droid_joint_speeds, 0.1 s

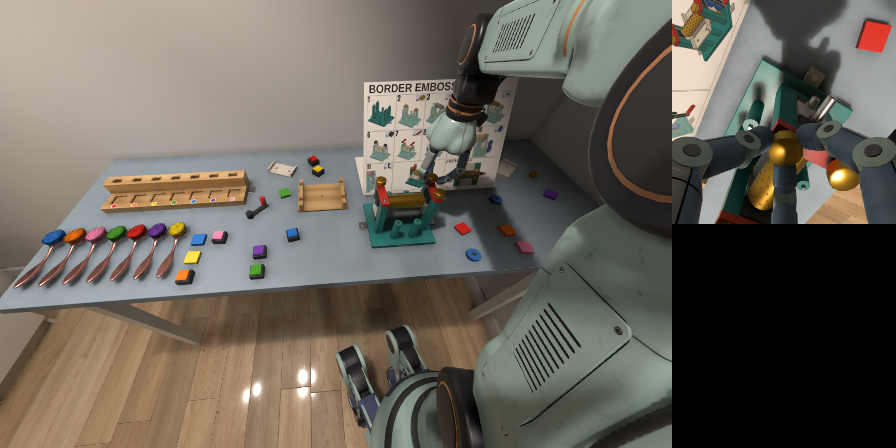R joints 28 -1 98 7 72 166, 388 -171 148, 1 1 -100, -96 27 0, 19, tips 0 -17 146, 17 9 147, -14 9 146. Torso joints 72. Base. Camera 77 185 507, 57 -20 -80, -34 -94 0

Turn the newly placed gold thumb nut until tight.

[0.00, 0.00, 0.00, 0.00, 0.00, 0.00, 0.89, 0.000, -0.125, 0.057, 0.173, 0.105, 0.092, -0.152, 0.098, 0.080, 0.000, 0.000, 0.000, 0.00]
